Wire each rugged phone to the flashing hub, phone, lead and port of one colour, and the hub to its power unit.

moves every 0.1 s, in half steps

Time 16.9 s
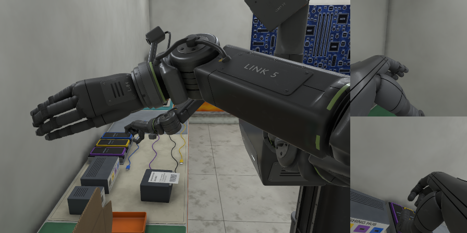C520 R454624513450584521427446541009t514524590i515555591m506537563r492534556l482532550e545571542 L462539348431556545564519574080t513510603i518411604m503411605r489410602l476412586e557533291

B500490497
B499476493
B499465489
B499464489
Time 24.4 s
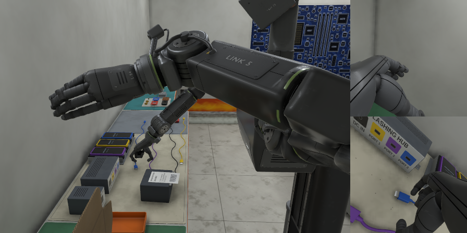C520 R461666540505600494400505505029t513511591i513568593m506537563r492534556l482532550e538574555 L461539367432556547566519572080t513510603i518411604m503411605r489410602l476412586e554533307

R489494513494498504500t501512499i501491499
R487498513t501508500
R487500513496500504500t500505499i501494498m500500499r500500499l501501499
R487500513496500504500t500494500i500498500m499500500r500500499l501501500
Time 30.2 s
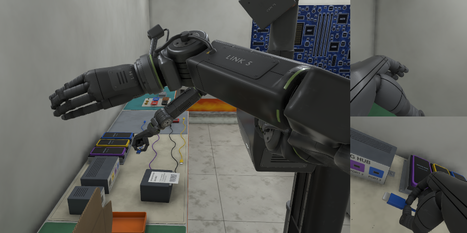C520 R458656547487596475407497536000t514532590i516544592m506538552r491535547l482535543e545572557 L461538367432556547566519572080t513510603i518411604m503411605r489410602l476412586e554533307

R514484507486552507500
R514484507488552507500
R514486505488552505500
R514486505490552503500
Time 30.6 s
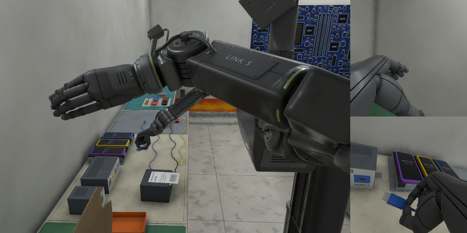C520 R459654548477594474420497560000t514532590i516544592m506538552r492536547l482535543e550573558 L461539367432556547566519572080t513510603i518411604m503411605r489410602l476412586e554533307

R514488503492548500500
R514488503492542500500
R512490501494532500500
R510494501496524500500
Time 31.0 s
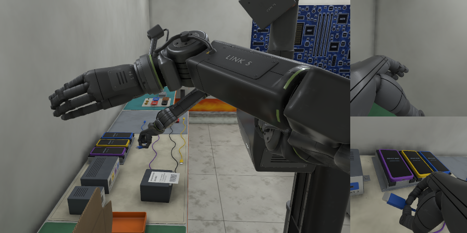C520 R461652548472593476435500576000t514532590i516544592m506538552r492536547l482535543e551573558 L461539367432556547566519572080t513510603i518411604m503411605r489410602l476412586e554533307

R506496500498516500500
hold
hold
hold
hold
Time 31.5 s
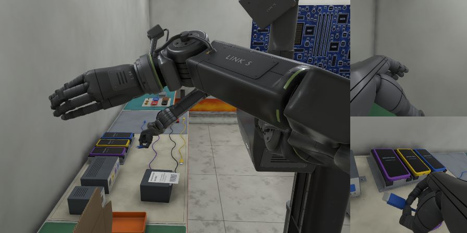C520 R461652549470593477439500580000t514532590i516544592m506538552r492536547l482535543e551573558 L461539367432556547566519572080t513510603i518411604m503411605r489410602l476412586e554533307

B500501500
B500509500
B501523501
B501535501
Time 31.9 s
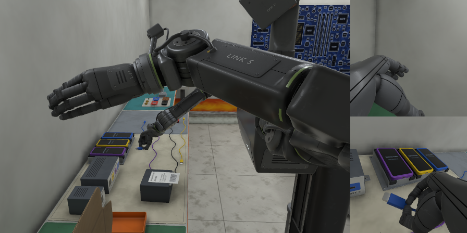C520 R461653544470593476439501579000t514532590i516544592m506538552r492536547l482535543e551573554 L461538364432557547566520572080t513510603i518411604m503411605r489410602l476412586e554533303

B501537501
B501528500
hold
hold
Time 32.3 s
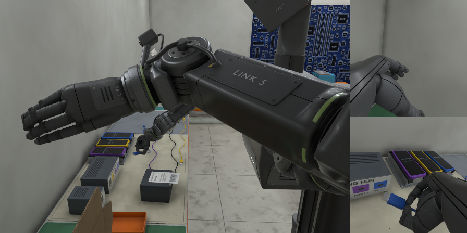C520 R460651531471593478439500579000t514532590i516544592m506538552r492536547l482535543e549573543 L459539348432556548566518573080t513510603i518411604m503411605r489410602l476412586e553533291

hold
hold
hold
hold
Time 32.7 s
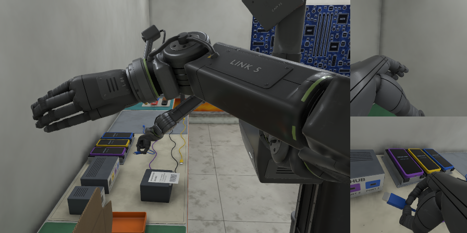C520 R460652534470593477439501579000t514532590i516544592m506538552r492536547l482535543e550573544 L460538353432557547566519572080t513510603i518411604m503411605r489410602l476412586e553533292

R501494490
hold
hold
hold
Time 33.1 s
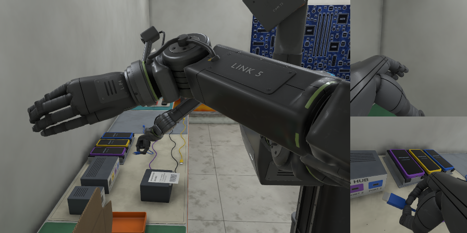C520 R460652534470593477439500579000t514532590i516544592m506538552r492536547l482535543e549573543 L460539352432556547566519572080t513510603i518411604m503411605r489410602l476412586e553533292

hold
hold
R492504496504508496500
R482514497505516490500
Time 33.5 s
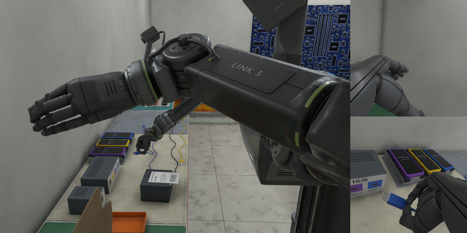C520 R460652533471593478441500580000t514532590i516544592m506538552r492536547l482535543e549573543 L460539352432556547566519572080t513510603i518411604m503411605r489410602l476412586e553533292

R468526498509528483500
R460538500511536477500
R456546499513540475500
R456550497515540475500
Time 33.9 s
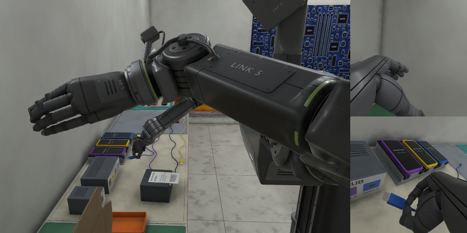C520 R453659534478597487456502590000t514532590i516544592m506538552r492536547l482535543e539579539 L459539352432557547566519572080t513510603i518411604m503411605r489410602l476412586e553533292

R464546496513534477500
R474540496511526483500
R484526497507518490500
hold
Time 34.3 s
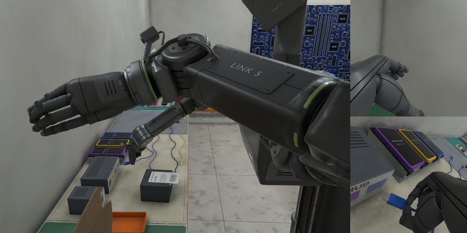C520 R449665534486599495469500595000t514532590i516544592m506538552r492536547l482535543e528586532 L459539352432556547566519572080t513510603i518411604m503411605r489410602l476412586e553533292

hold
hold
hold
R500498496500512498500t502512493i502489493m500500501
R500500492500524498500t503520487i504483486r500500501l500499501
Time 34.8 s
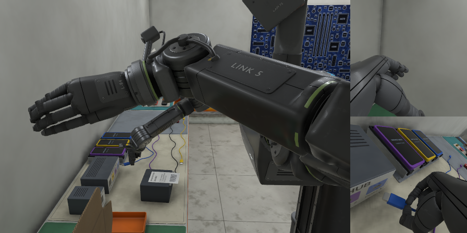C520 R449665534487599496471500596000t514532590i516544592m506538553r492536547l482535543e527587531 L460539352432556547566519572080t513510603i518411604m503411605r489410602l476412586e553533292

R497500488500536498500t505524482i506479481
R497500488500540498500i505478480
R497500486500544498500t504522484i505480483e462510468
R497500486500544498500t504519487i504482486e460502468
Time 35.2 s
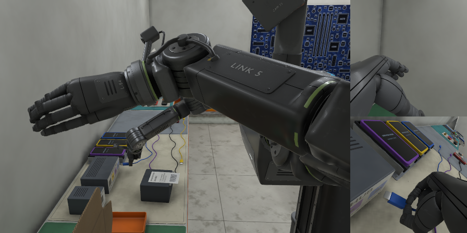C520 R448665532487599498490501600000t514533590i516544591m506538553r492536548l481534543e523589527 L459539352432556547566519572080t513510603i518411604m503411605r489410602l476412586e553533292

R497502486500544498500t503516490i503485489e452498465
R497502486500542498500t503514492i503487491m500500501r500500501l501500501e454496465
R497500488500540498500t502511494i502490494m500500502e452488465
R497498490500534498500t501507496i501493496m500499503r500499502l501500502e456482469
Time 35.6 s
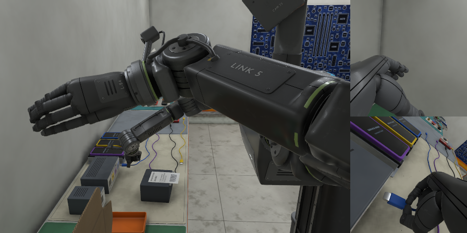C520 R448666530488599500513501599000t514532591i516544592m506538554r492536549l482534544e516588522 L460539352432556547566519572080t513510603i518411604m503411605r489410602l476412586e553533292

R500498494500524498500t501505498i501495498m500499503r500499502l500499502e469484478
Ri501495497m500499503r500499503l500499502
Rl500499502
Rm500500502
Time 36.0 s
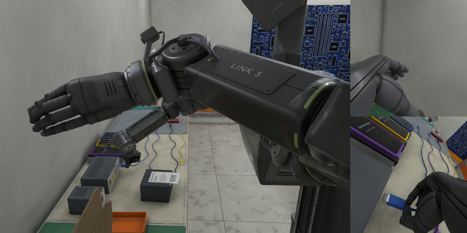C520 R447666529489599502523501597000t514532591i516544592m506536558r492534551l482533546e512586520 L459539352432556547566519572080t513510603i518411604m503411605r489410602l476412586e553533292

Rr500500501
hold
hold
R500500496502504500500e485494489
R498498496506508500500e477486481
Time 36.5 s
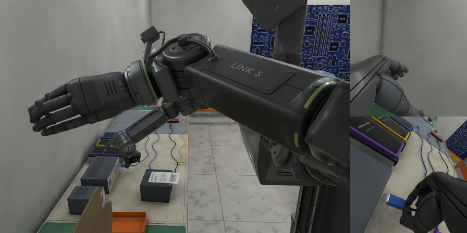C520 R447666529489599502524501597000t514532591i516544592m506536559r492534552l482533547e512586520 L460539352432556547566519572080t513510603i518411604m503411605r489410602l476412586e553533292

R496498496510512497500e466482470
R496496498512514497500e464482466
R494496498
R494496500e477488477
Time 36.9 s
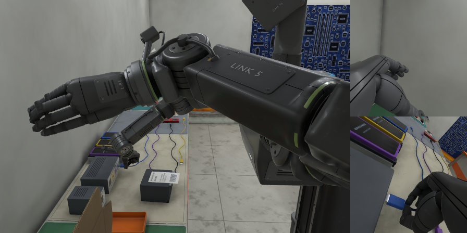C520 R446666529491599508530495595000t514532591i516544592m506536559r492534552l482533547e507584516 L459539352432556547566519572080t513510603i518411604m503411605r489410602l476412586e553533292

R494496500e483490483
R494498500e485492485
R492496500e485494485
R492498498e487496485
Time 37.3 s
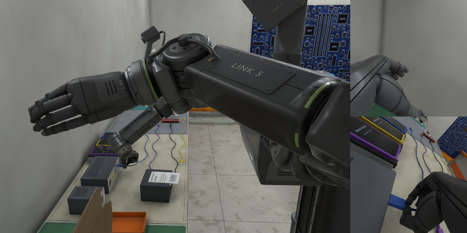C520 R445666529491599508531495595000t514532591i516544592m506536559r492534552l482533547e505582513 L460539352432556547566519572080t513510603i518411604m503411605r489410602l476412586e553533292

R490498499e485496483
R488498497e485496481
R486498499
R486498499
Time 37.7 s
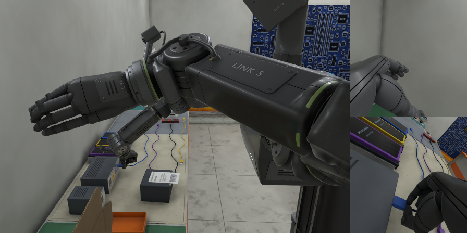C520 R444666529491599508531495595000t512532591i516545592m506536559r492534552l482533547e503581511 L460538352432556547566519572080t513510603i518411604m503411605r489410602l476412586e553533292

R486500499
R486500497t503505497
R486500497t503506497i501493496
R486498499
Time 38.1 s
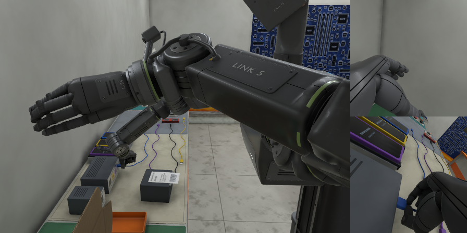C520 R443666529491599508531495595000t512533591i515545592m506536559r492534552l482533547e502582510 L460538352432556547566519572080t513510603i518411604m503411605r489410602l476412586e553533292

R486498499t504507496i502491495
hold
Rt504508495i502490494m500500499r500500499
hold
Rt504509494i502488493l500500499
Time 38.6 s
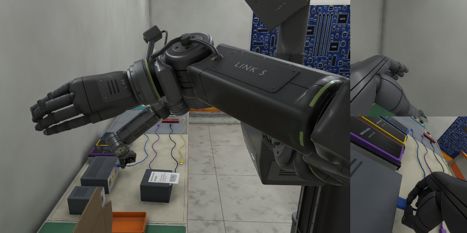C520 R443666529491599508531495595000t512534591i516546593m506536558r492534552l482533547e502582509 L460538352432556547566519572080t513510603i518411604m503411605r489410602l476412586e553533292

hold
Rt504510494i502487492
R496498498t503506495i501492494m500500501r500500501l501500501
R504498498t503498498i500501497m499500503r500500502
R506500500t503492500i499507499m499500502r500499504l500500503
R506498500500500500500t503491501i499508500m500500502r500499503
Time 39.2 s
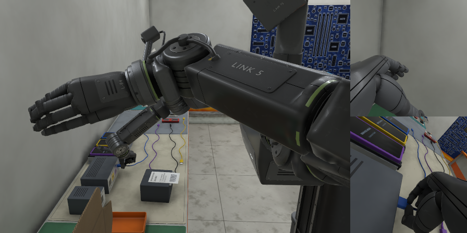C520 R443666529491599508531495595000t512533589i516548591m505536560r492534553l482533548e502582510 L459539352432556547566519572080t513510603i518411604m503411605r489410602l476412586e553533292

Rt503491502i499507501m500500502r500500502
R504494500t504493501i499503500r500500501
R508484498500494500500e501484512
R514472497500486500500t501500500i500499500l501500501e508464528
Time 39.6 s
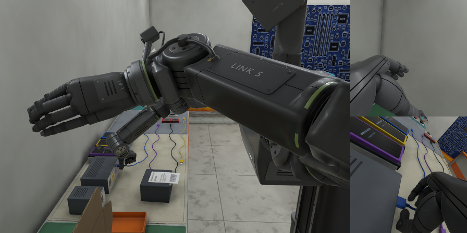C520 R443665528491599508530495595009t515523590i515554592m505536562r492534556l482533549e502581511 L459539352432556547566519572080t513510603i518411604m503411605r489410602l476412586e553533292

R518464497502476502500t499502500e516456541
R520464497504468504500
R520468495506460506500
R518470495506456508500
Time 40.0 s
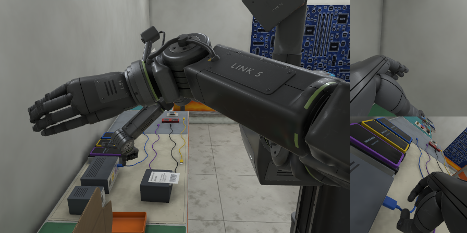C520 R445660528488599509516493598007t515525590i515554592m505536562r492534556l482533550e506574518 L460539352432556547566519572080t513510603i518411604m503411605r489410602l476412586e553533292

R518470495506452508500
R520470495506452508500
R520470493506452508500
R522470493506452508500
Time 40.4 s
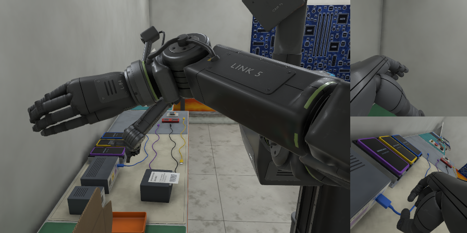C520 R448656527482598509491490599007t514525590i515554592m505536562r492534556l482533550e512569526 L460539352432556547566519572080t513510603i518411604m503411605r489410602l476412586e553533292

R522470493506452508500
R520470495507452510500e559486545
R520470495507452510500e565496544
R520470495507452510500e571502544
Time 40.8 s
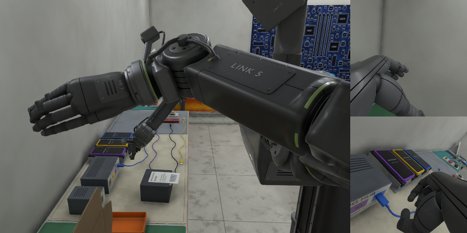C520 R450651526475597507467485593007t514525590i515554592m505536562r492534556l482533550e521567533 L460539352432556547566519572080t513510603i518411604m503411605r489410602l476412586e553533292

R520470495508452508500e575506542
R520470495508454508500e566502534
R516474495506460508500
R514478497504468506500
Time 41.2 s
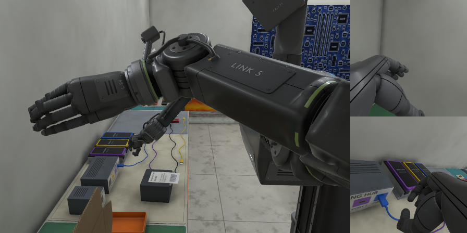C520 R453647526470595504446480582007t514525590i515554592m505536562r492534556l482533550e531567538 L460538352432556547566519572080t513510603i518411604m503411605r489410602l476412586e553533292

R508486498502478504500
hold
hold
hold
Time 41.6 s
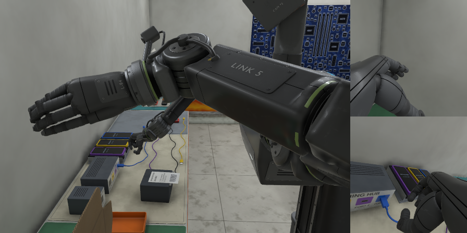C520 R454645525469595502439478576007t514525590i515554592m505536562r492534556l482533550e535567540 L460539352432556547566519572080t513510603i518411604m503411605r489410602l476412586e553533292

hold
R508502502500492498500t500499500i500501500
R514506503500484496500
R522514507500472492500
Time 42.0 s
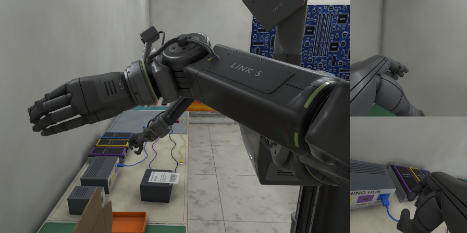C520 R455646525470595501435479573008t514525590i515555592m505536562r492534556l482533550e536567541 L459539352432556547566519572080t513510603i518411604m503411605r489410602l476412586e553533292

R529518510499464490500
R533524514499456488500
R533526514499454488500
R533528514499452488500
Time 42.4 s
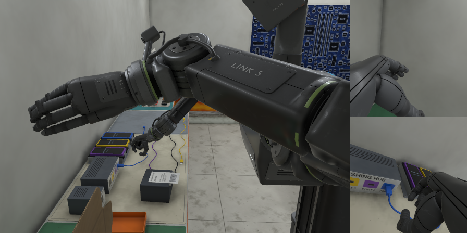C520 R459650527476597494419484557009t514524590i515555592m505536562r492534556l482533550e543566543 L460538352432556547566519572080t513510603i518411604m503411605r489410602l476412586e553533292

R533530512499452488500
R533534512501452488500
R533536512501452488500e520508503
R533540512499452486500e510510501
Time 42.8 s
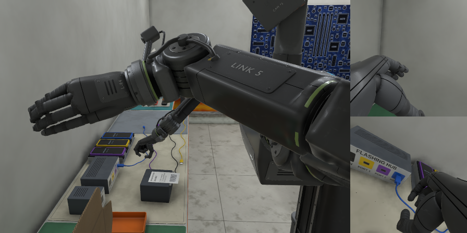C520 R464655529485598490407489534009t514524590i515555592m505536562r492534556l482533550e547566544 L460538352432556547566519572080t513510603i518411604m503411605r489410602l476412586e553533292

R535544512499452486500
R533544510497454486500
R531544510499456488500
R525536509499464490500
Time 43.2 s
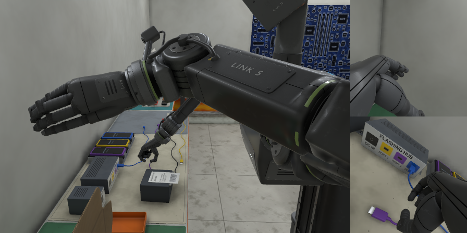C520 R469662531495599487401497510009t514524590i515555592m505536562r492534556l482533550e546567544 L460539352432556547566519572080t513510603i518411604m503411605r489410602l476412586e553533292

R518528507500472492500
R512516505500482494500
hold
hold
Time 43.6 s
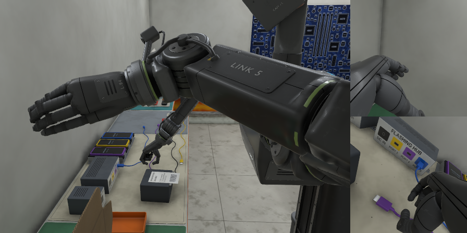C520 R471665531500599486400500500009t514524590i515555592m505536562r492534556l482533550e542565543 L459539352432556547566519572080t513510603i518411604m503411605r489410602l476412586e553533292

hold
R502500500
hold
hold
R501516488506500500500
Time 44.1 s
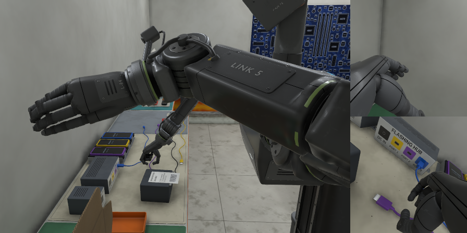C520 R471665532500599486400500500009t514524590i515555592m505536562r492534556l482533550e541565542 L460539352432556547566519572080t513510603i518411604m503411605r489410602l476412586e553533292

R501530480512500501500
R503544478512500501500
R503544484510500501500
R503538490
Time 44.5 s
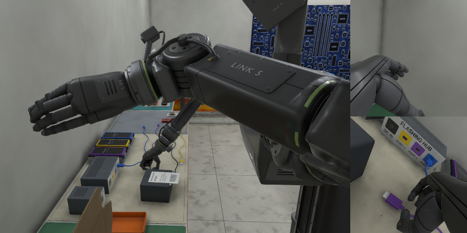C520 R471672529500600492400500500009t514524590i515555592m505536562r492534556l482533550e542571542 L460539352432556547566519572080t513510603i518411604m503411605r489410602l476412586e553533292

R502528494
R502518496502500500500
hold
hold
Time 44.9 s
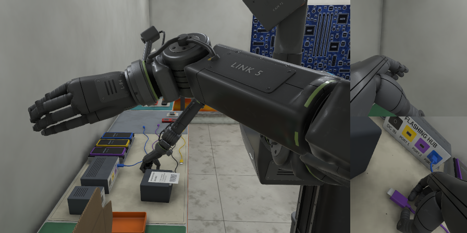C520 R471675528500600493400500500009t514524590i515554591m505536562r492534556l482533550e542575541 L460538352432556547566519572080t513510603i518411604m503411605r489410602l476412586e553533292

hold
Rt500503500i500498500
Rt500505500i500495500
hold
hold
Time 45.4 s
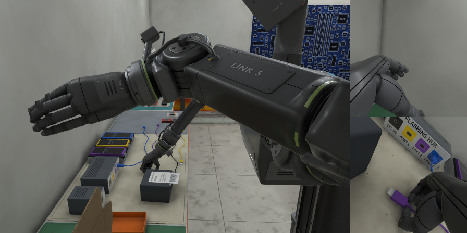C520 R471675528500600493400500500003t514528590i515551591m505536562r492534556l482533550e542575541 L460539352432556547566519572080t513510603i518411604m503411605r489410602l476412586e553533292

Ri500496500
Ri500496500
Rt500502500i500496500
Rt500503500i500496500
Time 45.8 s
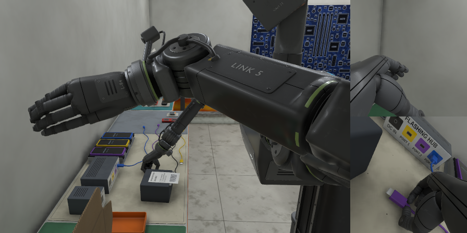C520 R471675528500600493400500500000t514530590i515548591m505536562r492534556l482533550e542575541 L460539352432556547566519572080t513510603i518411604m503411605r489410602l476412586e553533292

Rt500503500i500496500
Rt500503500i500496500
Rt500504500i500501500
Rt500502499i500498499
Rt501505497i501494497m500500498r500500498l500500498
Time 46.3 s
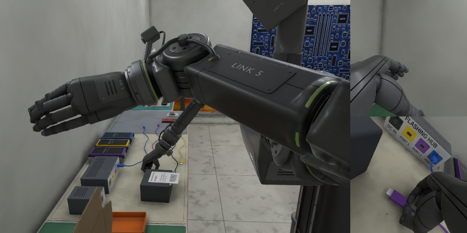C520 R471675528500600493400500500000t514532590i515547592m505536562r492534556l482533550e542575541 L460539352432556547566519572080t513510603i518411604m503411605r489410602l476412586e553533292

Rt502508495i502490495m500500497
R502500500r500500497
R502488500m500500497l500500498
R502472500500502500500r500500498
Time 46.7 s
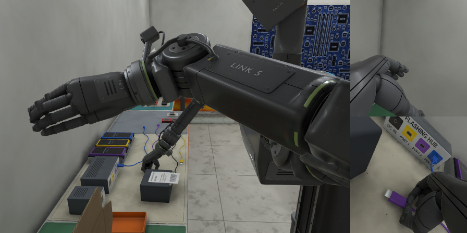C520 R471675528500600493400500500000t514532590i516545591m505536559r492534553l482533548e542575541 L459539352432556547566519572080t513510603i518411604m503411605r489410602l476412586e553533292

R498448500500508500500t501508496m500500497r500500498l501500498
R492428496500514502500r500500498l501500498
R488410495498522502500m500500497r500500498
R484404493494530502500r500500498l500500498
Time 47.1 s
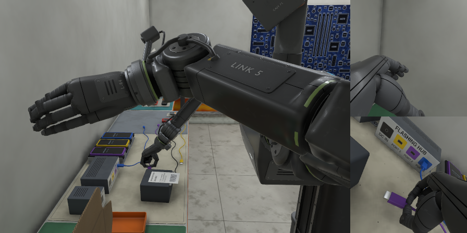C520 R470665528499600493400499506000t514532590i516545591m505536556r492533551l483533546e545569543 L460539352432556547566519572080t513510603i518411604m503411605r489410602l476412586e553533292

R482418493490538503500m500500498r500500498l500500498
R480440495486544503500m500501498r500501498
R480460495484546505500l500501499
R478472495482548505500l500501499
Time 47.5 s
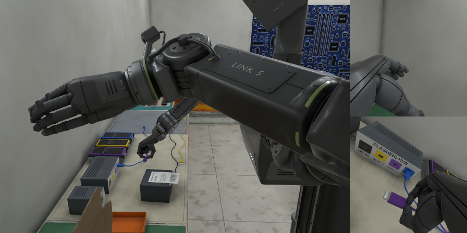C520 R467655527496599488404499527000t514532590i516545591m505537553r492534549l482533544e548566544 L460538352432556547566519572080t513510603i518411604m503411605r489410602l476412586e553533292

R478476493486550507500r499501499
R478478493490550505500l500501499
R477478491494552504500
R475478491496552504500r500501499
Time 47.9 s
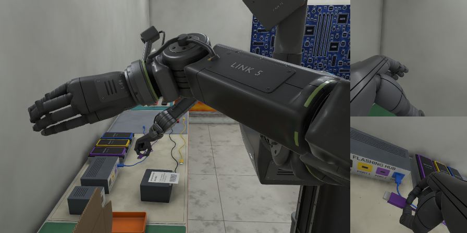C520 R463651526489598483414499552000t514532590i516545591m505537553r491535548l482535543e547567544 L460539352432556547566519572080t513510603i518411604m503411605r489410602l476412586e553533292

R475478491498552504500
R475480491498552502500r500501499
R475482489500552498500
R475484489504552494500
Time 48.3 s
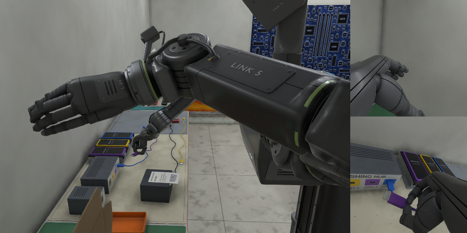C520 R459648525484598486432499573000t514532590i516545591m505537553r492536547l482535543e541568542 L460539352432556547566519572080t513510603i518411604m503411605r489410602l476412586e553533292

R475488489505550490500
R475496489507548490500e426504470
R479522491505540490500
R482552493506532492500
